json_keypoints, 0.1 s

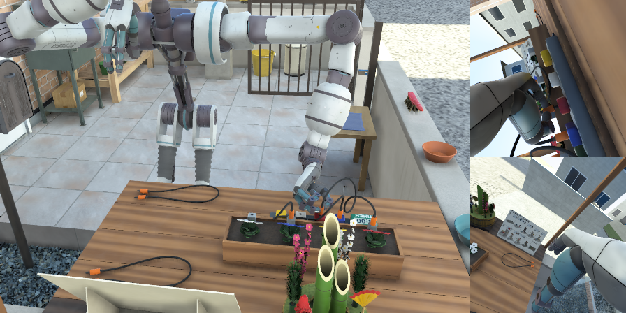R 598 69 566, 1 0 -100, 100 0 1, 119, tips 21 -14 152, 30 130 154, 6 130 155. L 579 651 99, 74 62 -24, -65 75 -9, 1, tips 24 -42 133, 27 -70 135, 9 -56 78. Camera 1709 598 926, -85 -17 -50, -19 98 -2
{"right": {"points": [596.9, 69.0, 686.0, 528.1, 68.6, 565.6, 667.1, 68.8, 566.5], "thumb": [21.3, -13.6, 151.9], "index": [30.0, 129.6, 153.6], "middle": [5.7, 130.3, 154.5]}, "left": {"points": [489.2, 576.1, 128.5, 571.7, 658.5, 98.4, 585.4, 642.8, 100.2], "thumb": [24.2, -41.7, 132.6], "index": [27.4, -70.0, 135.1], "middle": [8.7, -55.9, 78.2]}}

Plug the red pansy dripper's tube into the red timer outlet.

{"right": {"points": [596.8, 69.4, 686.1, 528.1, 69.0, 565.7, 667.1, 69.2, 566.6]}, "left": {"points": [487.3, 574.3, 129.2, 569.6, 656.1, 97.3, 582.8, 641.1, 98.9], "thumb": [26.6, -53.5, 127.6], "index": [29.4, -58.9, 129.3], "middle": [8.7, -56.0, 78.1]}}
